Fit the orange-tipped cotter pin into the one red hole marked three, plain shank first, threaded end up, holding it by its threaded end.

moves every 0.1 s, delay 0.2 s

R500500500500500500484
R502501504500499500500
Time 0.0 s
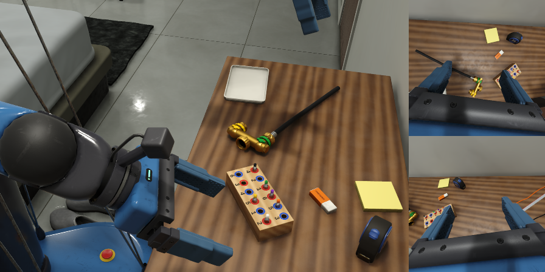C541 R504610336583556506505503400094e386579372 L554599449536588470457487411094e458576467

R505504509500496500468
R509508518500493499500
R513513527500491499463
R517518534500489499500
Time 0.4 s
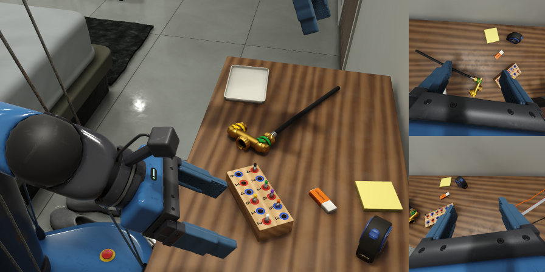C541 R506612340583555510511503401069e386579371 L554599449536588470457487411094e458576467

R521521539500488498476
R521524541500488498500
R521526541500487499482
R520527540500487499500
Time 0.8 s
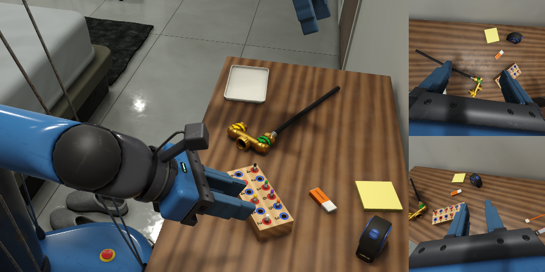C541 R515622357581554524528502404030e391580366 L554599449536588470457487411094e458576467

R519529539500488499500
R517530536500489499500
R515530531500490499500
R513528525500492499500
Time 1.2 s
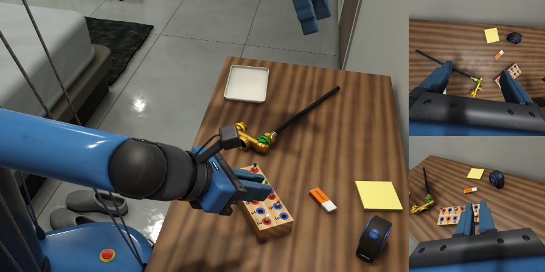C541 R524635374576553539545501411014e403581362 L554599449536588470457488411094e458576467

R510524520500494499500
R507518514500496500500
R504513509499498500500
R502509506
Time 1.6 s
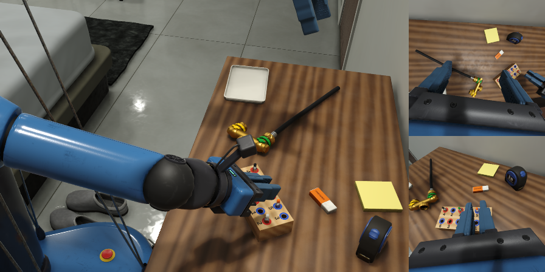C541 R529645383572552546553500415014e414580361 L554599449536588470457487411094e458576467

R501505503
R501502501
hold
hold
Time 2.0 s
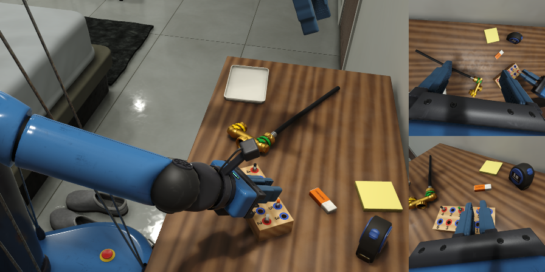C541 R529648385572552546554500416014e417580362 L554599449536588470457487411094e458576467

R500500500
R502502501
R504504503
R507508505
R509511506
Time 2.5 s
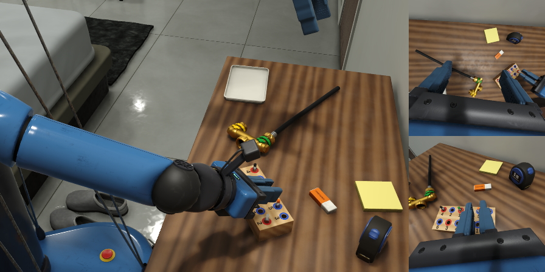C541 R530649385572552546554500416014e418580362 L554599449536588470457487411094e458576467

R509511506
R507511504
R505510503
R503507502
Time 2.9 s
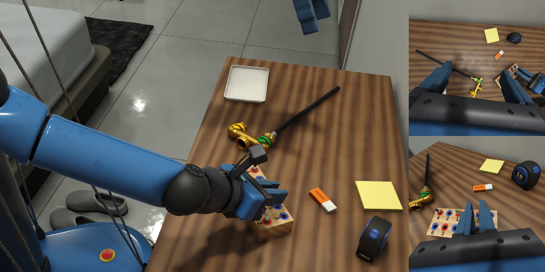C541 R534654388572552546554500416014e426578362 L554599449536588470457487411094e458576467

R501504501
R500503501
hold
hold
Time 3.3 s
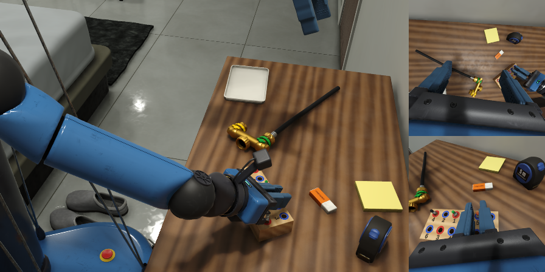C541 R535657388572552546554500416014e430577362 L554599449536588470457487411094e458576467

hold
R500500500500500500486
hold
R500499500
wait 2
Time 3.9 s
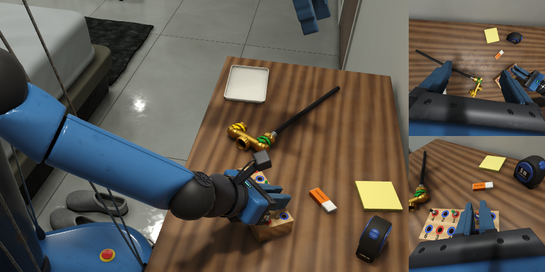C541 R535657388572552546554500416009e430577362 L554599449536588470457487411094e458576467

hold
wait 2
R500498500
R500495500
R500492500
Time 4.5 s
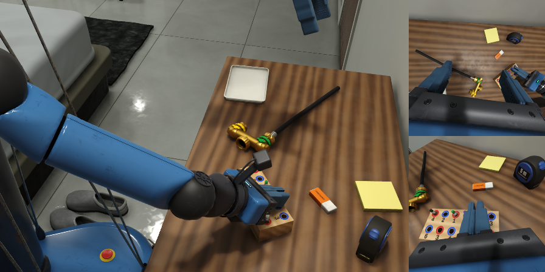C541 R535657388572552546554500416004e430577362 L554599449536588470457487411094e458576467

R500489500
R499485500
R499482501
R495483505
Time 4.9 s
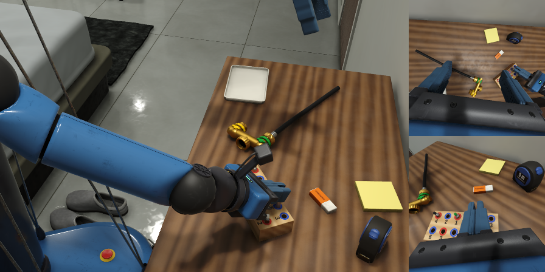C541 R535652388572552546554500416004e425578362 L554599449536588470457487411094e458576467

R490486510
R481490518
R475493525
R475496524
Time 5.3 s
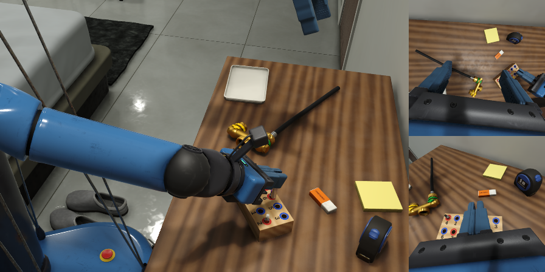C541 R531646393572552546554500416004e416580363 L554599449536588470457487411094e458576467

R479497521
R485498515501499500500
R491500509
R496500505
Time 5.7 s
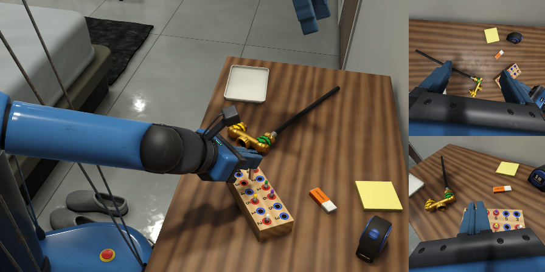C541 R521644402572552546554500416004e407581363 L554599449536588470457487411094e458576467

R498500502
R498500501
hold
hold
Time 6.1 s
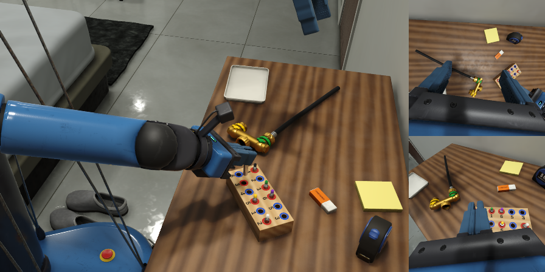C541 R520645404572552547554500416004e406581363 L554599449536588470457487411094e458576467

hold
R500502500
R501505499
R501507499
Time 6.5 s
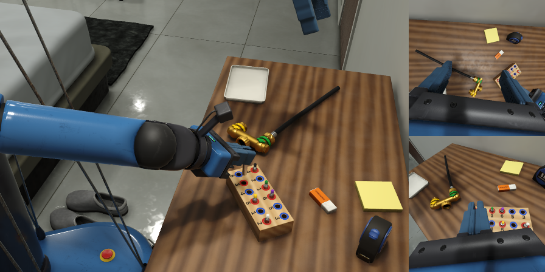C541 R520645404572552547554500416004e406581363 L554599449536588470457487411094e458576467

R500509500
R500508500
R500507500
R499506500
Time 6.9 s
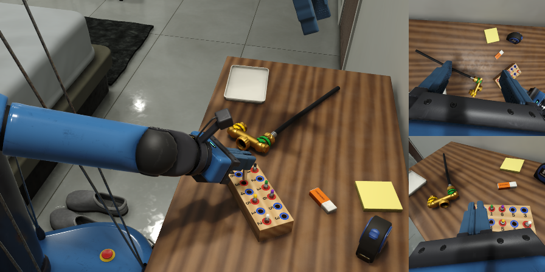C541 R520649404572552547554500416004e408581363 L554599449536588470457487411094e458576467

R499505500
R500505500
R500505500
hold
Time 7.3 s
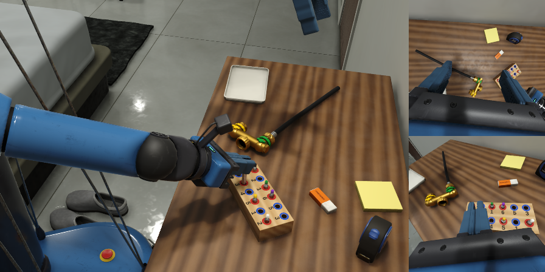C541 R520651404572552547554500416004e410581364 L554599449536588470457487411094e458576467

hold
hold
hold
R500503500
R500506500
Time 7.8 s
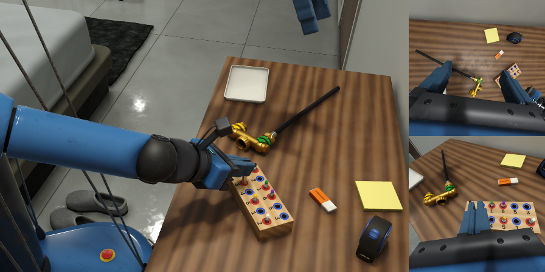C541 R520652404572552546554500416005e410581364 L554599449536588470457487411094e458576467

R500507500
R500508500
R500507500
R500505500
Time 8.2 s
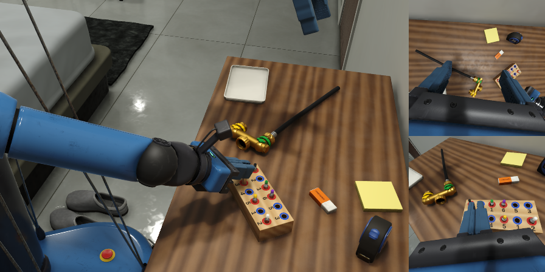C541 R520655404572552547554500416005e412581364 L554599449536588470457487411094e458576467

R500504500
R500502500
hold
hold
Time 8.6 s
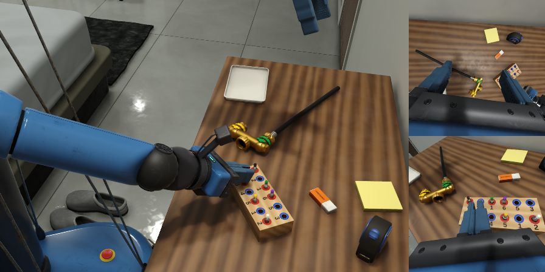C541 R520657404572552547554500416005e414580364 L554599449536588470457487411094e458576467

R499501500500500500510
hold
hold
hold
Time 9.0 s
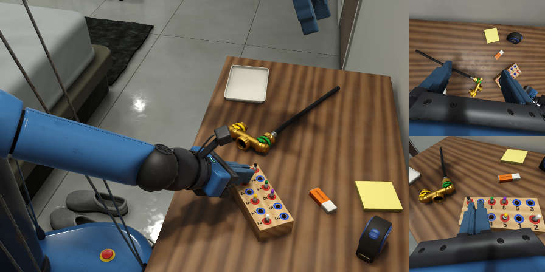C541 R520657404572551547554500416005e414580364 L554599449536588470457487411094e458576467

hold
hold
R500498500
R500495500
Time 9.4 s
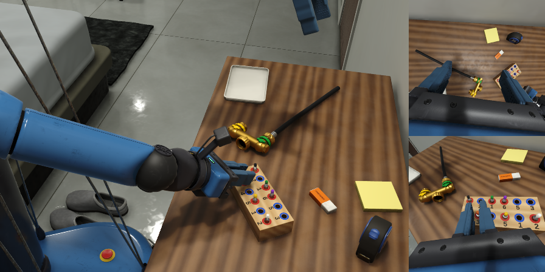C541 R520657404572552547554500416015e414580364 L554599449536588470457487411094e458576467

R499491499
R497484497
R494478495500500500540
R490474494500500500540
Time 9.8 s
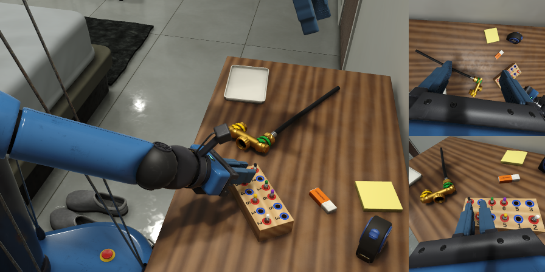C541 R520654403572552547554500416015e410581364 L554599449536588470457487411094e458576467

R488473493500500500540
R489476493500500500540
R491481494500500500540
R493487496500500500540
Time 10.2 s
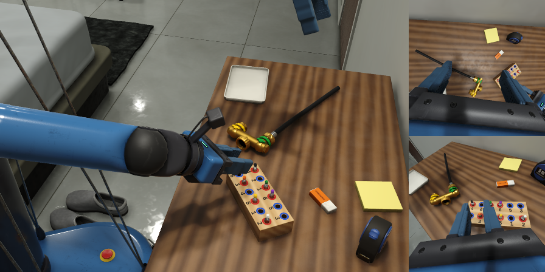C541 R515643400572552546554500416041e399581362 L554599449536588470457487411094e458576467

R496493498500500500539
hold
hold
hold
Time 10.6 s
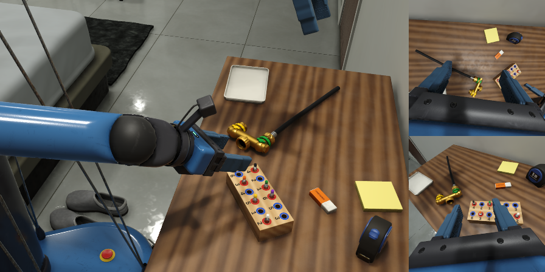C541 R513638399572552546554500416074e396581361 L554599449536588470457487411094e458576467

hold
hold
hold
hold
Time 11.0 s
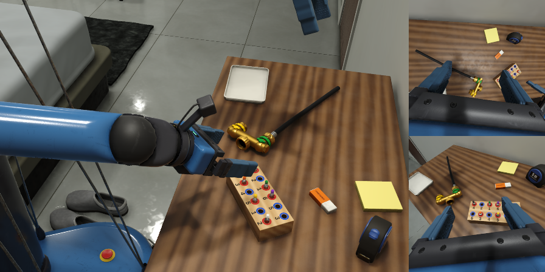C541 R513638399572552546554500416094e396581361 L554599449536588470457487411094e458576467

hold
hold
hold
hold
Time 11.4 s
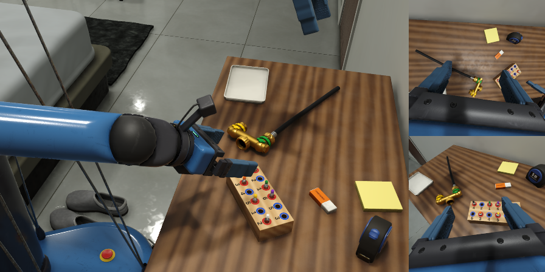C541 R513638399572552546554500416094e396581361 L554599449536588470457487411094e458576467

hold
hold
hold
hold
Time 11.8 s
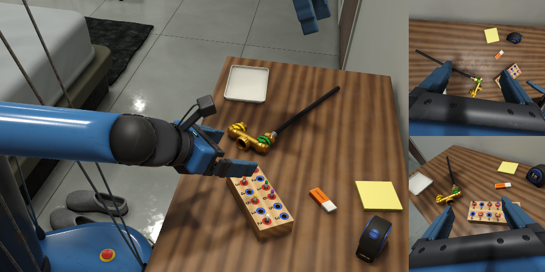C541 R513638399572552546554500416094e396581361 L554599449536588470457487411094e458576467

done
